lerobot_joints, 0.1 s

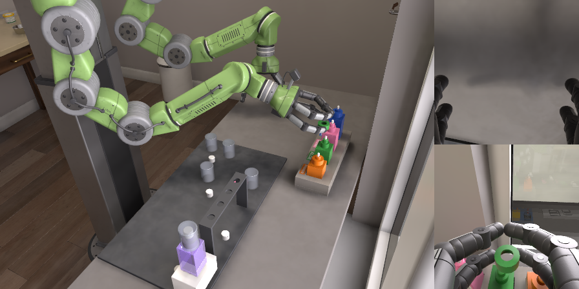R joints -28 -12 46 82 128 64 -75, 652 -30 927, 93 -3 -36, -3 -100 1, 0, tips 18 -10 143, 18 5 142, -18 20 147, -18 -20 146. L joints 13 -34 81 67 128 151 -61, 427 233 818, 3 -17 -99, 98 17 0, 126, tips 18 74 147, 18 -74 147, -18 -74 147, -18 74 147. Torso joints 616. Base. Camera 687 -863 1453, -31 74 -59, 94 34 -6
{"right_j1.pos": -27.5, "right_j2.pos": -12.1, "right_j3.pos": 46.0, "right_j4.pos": 81.9, "right_j5.pos": 128.4, "right_j6.pos": 63.8, "right_j7.pos": -74.7, "right_grip.pos": 0, "right_thumb_x.pos": 18.3, "right_thumb_y.pos": -9.7, "right_thumb_z.pos": 143.2, "right_index_x.pos": 18.4, "right_index_y.pos": 5.0, "right_index_z.pos": 141.6, "right_middle_x.pos": -18.4, "right_middle_y.pos": 20.0, "right_middle_z.pos": 146.6, "right_ring_x.pos": -18.4, "right_ring_y.pos": -19.7, "right_ring_z.pos": 146.4, "left_j1.pos": 12.9, "left_j2.pos": -34.3, "left_j3.pos": 81.4, "left_j4.pos": 67.0, "left_j5.pos": 127.9, "left_j6.pos": 151.2, "left_j7.pos": -61.4, "left_grip.pos": 100, "left_thumb_x.pos": 18.4, "left_thumb_y.pos": 74.0, "left_thumb_z.pos": 146.6, "left_index_x.pos": 18.4, "left_index_y.pos": -74.1, "left_index_z.pos": 146.5, "left_middle_x.pos": -18.4, "left_middle_y.pos": -74.1, "left_middle_z.pos": 146.5, "left_ring_x.pos": -18.4, "left_ring_y.pos": 74.1, "left_ring_z.pos": 146.5, "t1.pos": 615.6, "forward.pos": 0.0, "left.pos": 0.0, "turn_left.pos": 0.0}

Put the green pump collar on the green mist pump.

{"right_j1.pos": -27.2, "right_j2.pos": -10.0, "right_j3.pos": 42.7, "right_j4.pos": 78.9, "right_j5.pos": 129.9, "right_j6.pos": 58.7, "right_j7.pos": -71.7, "right_grip.pos": 0, "right_thumb_x.pos": 18.3, "right_thumb_y.pos": -9.1, "right_thumb_z.pos": 143.0, "right_index_x.pos": 18.4, "right_index_y.pos": 3.6, "right_index_z.pos": 141.1, "right_middle_x.pos": -18.4, "right_middle_y.pos": 3.6, "right_middle_z.pos": 141.0, "right_ring_x.pos": -18.4, "right_ring_y.pos": -3.3, "right_ring_z.pos": 140.7, "left_j1.pos": 12.9, "left_j2.pos": -34.4, "left_j3.pos": 81.5, "left_j4.pos": 67.0, "left_j5.pos": 128.0, "left_j6.pos": 151.2, "left_j7.pos": -61.4, "left_grip.pos": 100, "left_thumb_x.pos": 18.4, "left_thumb_y.pos": 74.0, "left_thumb_z.pos": 146.6, "left_index_x.pos": 18.4, "left_index_y.pos": -74.1, "left_index_z.pos": 146.5, "left_middle_x.pos": -18.4, "left_middle_y.pos": -74.1, "left_middle_z.pos": 146.5, "left_ring_x.pos": -18.4, "left_ring_y.pos": 74.1, "left_ring_z.pos": 146.5, "t1.pos": 615.7, "forward.pos": 0.0, "left.pos": -0.1, "turn_left.pos": 0.0}
